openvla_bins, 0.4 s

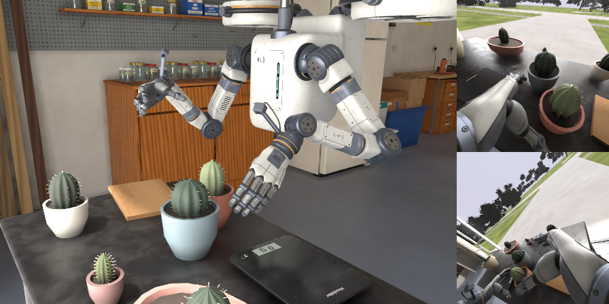R -177 -143 1086, 60 43 -68, -79 17 -59, 96, tips 15 -12 123, 21 106 124, 4 106 125, -13 107 122, -28 104 102. L 20 97 899, -61 72 34, 20 -27 94, 96, tips 15 36 106, 21 -130 107, 4 -131 108, -13 -131 104, -30 -123 86. Camera 420, 1 -96 -26

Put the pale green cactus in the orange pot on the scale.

128 128 128 128 128 128 255 128 128 128 128 128 128 128 128 128 128 128 128 128 128 128 95 123 140 127 75 114 255 128 128 128 128 128 128 128 128 128 128 128 128 128 128 128
